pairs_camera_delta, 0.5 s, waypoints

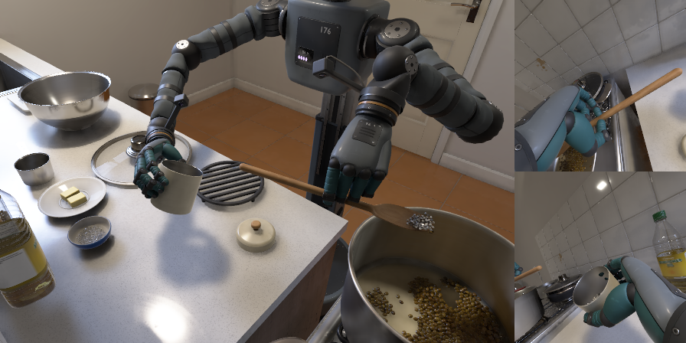R -151 19 675, 65 66 -39, -52 1 -85, 73, tips 16 2 124, 21 90 125, 4 92 125, -13 92 121, -27 89 109. L 111 47 536, -20 85 50, 39 -39 83, 0, tips 18 -35 106, 19 -55 107, 6 -45 63, -10 -43 56, -22 -42 51. Camera 1418, 2 -80 -59

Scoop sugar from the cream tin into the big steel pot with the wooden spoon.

R: position x=+8 y=+24 z=-3 rotation rx=+6.6 ry=+7.6 rz=-3.6 grip=-15 thumb thumb_x=+1 thumb_y=+33 thumb_z=-3 index index_x=-1 index_y=-16 index_z=-1 middle middle_x=+0 middle_y=-9 middle_z=+0 ring ring_x=+1 ring_y=-5 ring_z=+0 | L: position x=+1 y=+12 z=-31 rotation rx=-11.5 ry=-17.0 rz=+5.1 thumb thumb_x=+3 thumb_y=-19 thumb_z=-9 index index_x=+5 index_y=+20 index_z=-16 middle middle_x=+0 middle_y=+0 middle_z=+0 ring ring_x=+0 ring_y=+0 ring_z=+0 little little_x=+0 little_y=+0 little_z=+0
